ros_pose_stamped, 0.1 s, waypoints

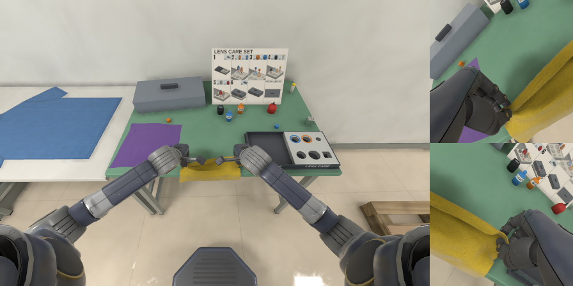R 486 -97 888, 4 -1 -100, 100 5 4, 0, tips 21 57 115, 20 70 124, 5 41 122, -13 51 122, -28 53 109. L 486 124 889, 3 0 -100, -100 5 -3, 0, tips 17 -34 123, 21 -48 125, 3 -43 124, -13 -47 122, -27 -49 109. Base. Head 0 52. Camera 109 0 1499, 62 0 -79, 0 -100 0
right_pose: {position: {x: 0.4861, y: -0.0970, z: 0.8883}, orientation: {x: 0.687, y: 0.726, z: 0.010, w: 0.015}}
right_gripper: {position: 0.0000}
right_thumb: {thumb_x: 0.0207, thumb_y: 0.0572, thumb_z: 0.1151}
right_index: {index_x: 0.0203, index_y: 0.0696, index_z: 0.1241}
right_middle: {middle_x: 0.0047, middle_y: 0.0409, middle_z: 0.1222}
right_ring: {ring_x: -0.0127, ring_y: 0.0509, ring_z: 0.1219}
right_little: {little_x: -0.0280, little_y: 0.0527, little_z: 0.1095}
left_pose: {position: {x: 0.4858, y: 0.1244, z: 0.8892}, orientation: {x: -0.689, y: 0.725, z: -0.013, w: 0.011}}
left_gripper: {position: 0.0000}
left_thumb: {thumb_x: 0.0165, thumb_y: -0.0339, thumb_z: 0.1227}
left_index: {index_x: 0.0210, index_y: -0.0475, index_z: 0.1246}
left_middle: {middle_x: 0.0033, middle_y: -0.0432, middle_z: 0.1236}
left_ring: {ring_x: -0.0127, ring_y: -0.0470, ring_z: 0.1217}
left_little: {little_x: -0.0272, little_y: -0.0491, little_z: 0.1093}
base: {forward: 0.0000, left: 0.0000, turn_left: 0.000}
head: {pan: 0.000, tilt: 0.900}

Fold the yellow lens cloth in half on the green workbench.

right_pose: {position: {x: 0.5059, y: -0.0975, z: 0.8787}, orientation: {x: 0.686, y: 0.727, z: 0.012, w: 0.019}}
right_gripper: {position: 0.0010}
right_thumb: {thumb_x: 0.0189, thumb_y: 0.0640, thumb_z: 0.1111}
right_index: {index_x: 0.0210, index_y: 0.0638, index_z: 0.1231}
right_middle: {middle_x: 0.0051, middle_y: 0.0372, middle_z: 0.1200}
right_ring: {ring_x: -0.0127, ring_y: 0.0518, ring_z: 0.1219}
right_little: {little_x: -0.0279, little_y: 0.0526, little_z: 0.1095}
left_pose: {position: {x: 0.5058, y: 0.1243, z: 0.8795}, orientation: {x: -0.688, y: 0.725, z: -0.018, w: 0.016}}
left_thumb: {thumb_x: 0.0192, thumb_y: -0.0613, thumb_z: 0.1106}
left_index: {index_x: 0.0186, index_y: -0.0289, index_z: 0.1147}
left_middle: {middle_x: 0.0049, middle_y: -0.0382, middle_z: 0.1198}
left_little: {little_x: -0.0271, little_y: -0.0491, little_z: 0.1093}
base: {forward: 0.0008, left: 0.0000, turn_left: 0.000}
head: {pan: 0.002, tilt: 0.898}
